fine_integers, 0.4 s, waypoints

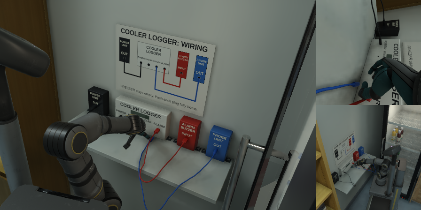R 450 -42 38, 44 -50 -75, 76 65 0, 14, tips 14 21 91, 14 58 92, 6 36 62. Base. Camera -483 -246 746, 85 15 -51, 21 -97 7
45001,-4158,3757,10200,22275,-3870,1405,1406,2054,9066,1426,5815,9159,552,3622,6208,0,0,0

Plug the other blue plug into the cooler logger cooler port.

46323,-6384,1020,10029,22315,-3813,1381,1469,2024,9065,1427,5809,9163,552,3704,6140,1,2,0
